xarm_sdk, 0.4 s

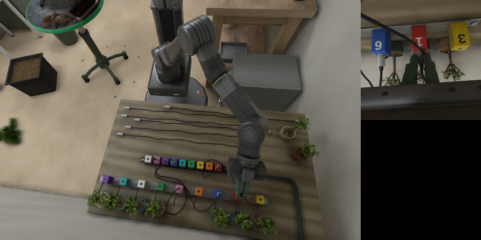R 744 377 72, 75 -1 -66, 1 100 0, 11. Base. Camera 785 220 740, -40 -11 -91, -11 99 -7
arm.set_servo_cartesian([743.7, 377.2, 72.3, -179.7, 48.7, 179.6])
arm.set_gripper_position(82)
base.move(0.0, 0.0, 0.0)

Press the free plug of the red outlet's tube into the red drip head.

arm.set_servo_cartesian([743.6, 376.8, 71.2, -179.8, 49.2, 179.5])
arm.set_gripper_position(198)
base.move(0.0, -0.3, 0.0)
